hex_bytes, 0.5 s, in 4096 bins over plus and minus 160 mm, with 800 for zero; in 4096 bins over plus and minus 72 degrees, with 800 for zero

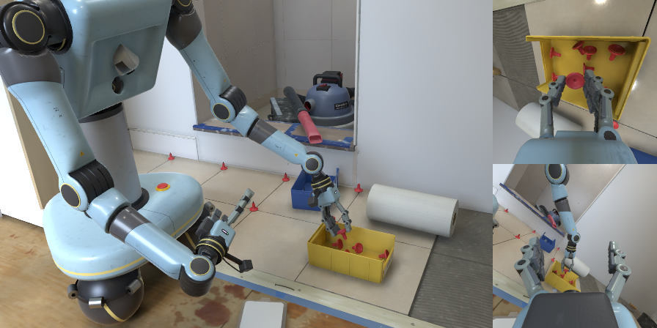R -64 522 963, 35 -23 91, 60 -68 -41, 104. L 241 765 1188, 34 88 -33, -75 47 46, 33. Camera 888, -3 40 92, 100 7 0

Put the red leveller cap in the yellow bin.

8008008008008008000077768C29527CB7557E3C5B
